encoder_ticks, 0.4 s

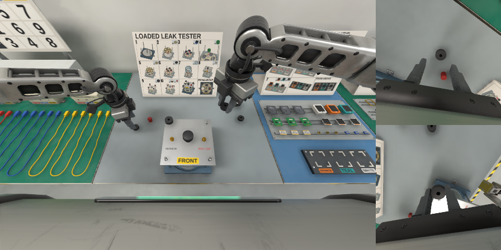R joints 82 40 -84 113 -96 93 129, 394 -128 196, 1 0 -100, -83 -56 0, 29. L joints 85 53 -110 104 -99 66 -21, 415 243 73, 0 -3 -100, 96 27 -1, 54. Torso joints 468. Base. Head 0 58. Camera 109 0 527, 53 0 -85, 0 -100 0
2985,2501,1087,3337,961,3104,3519,29,3010,2655,794,3232,927,2795,1803,54,468,0,0,2048,2048,2708

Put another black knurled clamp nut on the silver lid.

2986,2392,1082,3338,961,3111,3507,19,2984,2638,783,3200,903,2780,1792,54,468,0,0,2048,2049,2708
